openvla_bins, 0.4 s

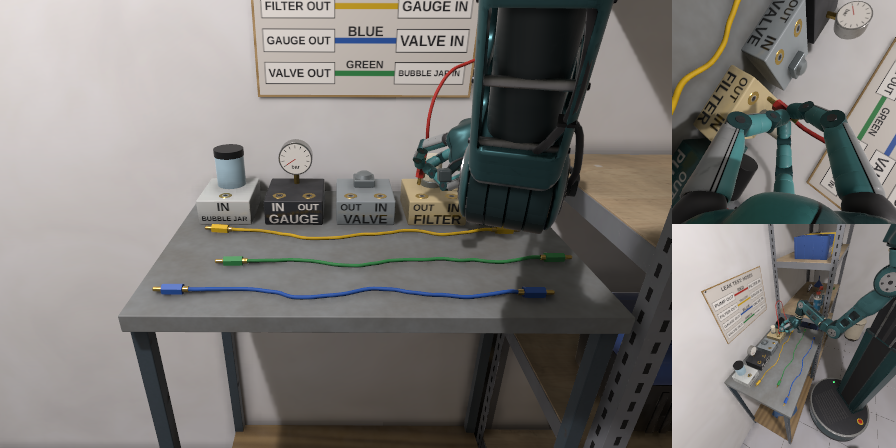R 163 -101 800, -48 14 87, -11 -99 11, 1, tips 0 -1 147, 11 6 152, -11 6 152. Base. Camera 384, 0 -90 -45

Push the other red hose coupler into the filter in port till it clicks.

170 129 140 142 109 98 0 128 133 125 123 124 123 134 124 123 128 128 128
